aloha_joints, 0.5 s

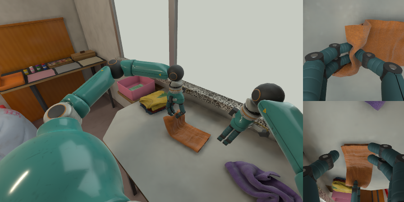R joints 118 75 -64 93 -71 84 41, 580 -179 129, 7 34 -94, -99 -9 -11, 49, tips 0 -34 145, 12 32 147, -12 33 147. L joints 133 53 -85 89 -76 88 -19, 561 78 87, 0 -1 -100, 11 -99 1, 4, tips 0 11 144, 12 -11 145, -12 -10 145. Torso joints 275. Base. Camera 106 -339 598, 49 67 -56, 77 -64 -8
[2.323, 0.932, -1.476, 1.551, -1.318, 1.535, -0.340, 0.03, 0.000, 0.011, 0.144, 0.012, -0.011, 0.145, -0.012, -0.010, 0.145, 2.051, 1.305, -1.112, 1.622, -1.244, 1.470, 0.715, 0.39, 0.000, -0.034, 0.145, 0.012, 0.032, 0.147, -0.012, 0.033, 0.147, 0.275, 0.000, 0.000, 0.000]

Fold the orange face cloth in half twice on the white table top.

[2.388, 0.818, -1.494, 1.442, -1.277, 1.562, -0.327, 0.00, 0.000, 0.004, 0.141, 0.012, -0.005, 0.143, -0.012, -0.007, 0.144, 2.055, 1.306, -1.110, 1.622, -1.243, 1.473, 0.716, 0.39, 0.000, -0.034, 0.145, 0.012, 0.032, 0.147, -0.012, 0.033, 0.147, 0.273, 0.000, 0.000, 0.000]
